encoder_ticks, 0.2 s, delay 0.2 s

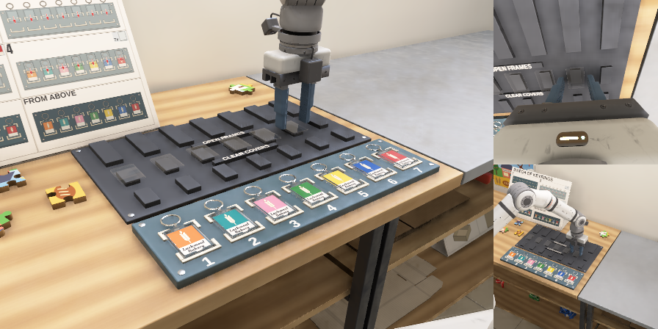R joints 6 52 82 0 46 -27, 687 -68 19, 0 0 -100, 36 -93 0, 44. Torso joints 483. Camera 0 197 317, 85 -23 -47, -24 -97 2
2118,2643,2981,2048,2570,1736,44,483

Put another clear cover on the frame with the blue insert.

2118,2649,2981,2048,2563,1736,44,483
